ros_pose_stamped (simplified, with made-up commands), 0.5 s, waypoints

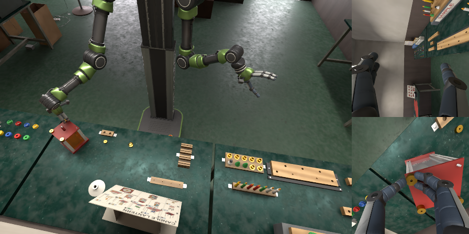R 511 -512 184, 3 4 -100, 60 80 5, 14, tips 0 -16 144, 12 16 146, -12 14 146. L 340 663 513, 49 86 -14, -8 -12 -99, 126, tips 0 75 145, 12 -74 147, -12 -74 147. Base. Camera 1081 280 1176, -58 -6 -81, -14 99 3
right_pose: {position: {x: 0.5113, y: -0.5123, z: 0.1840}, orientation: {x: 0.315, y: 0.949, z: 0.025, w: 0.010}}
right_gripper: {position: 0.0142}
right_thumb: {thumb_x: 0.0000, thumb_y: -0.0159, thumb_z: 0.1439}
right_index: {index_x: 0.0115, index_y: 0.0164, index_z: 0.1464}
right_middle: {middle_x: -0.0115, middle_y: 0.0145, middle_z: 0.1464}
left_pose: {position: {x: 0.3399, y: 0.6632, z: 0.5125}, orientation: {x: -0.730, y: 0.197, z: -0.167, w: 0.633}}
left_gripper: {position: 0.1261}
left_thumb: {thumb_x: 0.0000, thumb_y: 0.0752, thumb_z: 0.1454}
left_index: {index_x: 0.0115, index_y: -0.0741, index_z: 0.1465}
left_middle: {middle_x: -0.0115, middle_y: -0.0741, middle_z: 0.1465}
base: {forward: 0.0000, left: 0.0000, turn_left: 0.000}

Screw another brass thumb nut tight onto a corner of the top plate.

right_pose: {position: {x: 0.5110, y: -0.5120, z: 0.1940}, orientation: {x: 0.317, y: 0.948, z: 0.024, w: 0.010}}
right_gripper: {position: 0.0299}
right_thumb: {thumb_x: 0.0000, thumb_y: -0.0244, thumb_z: 0.1451}
right_index: {index_x: 0.0115, index_y: 0.0243, index_z: 0.1466}
right_middle: {middle_x: -0.0115, middle_y: 0.0239, middle_z: 0.1465}
left_pose: {position: {x: 0.3397, y: 0.6635, z: 0.5122}, orientation: {x: -0.730, y: 0.196, z: -0.168, w: 0.633}}
base: {forward: 0.0001, left: 0.0000, turn_left: 0.000}
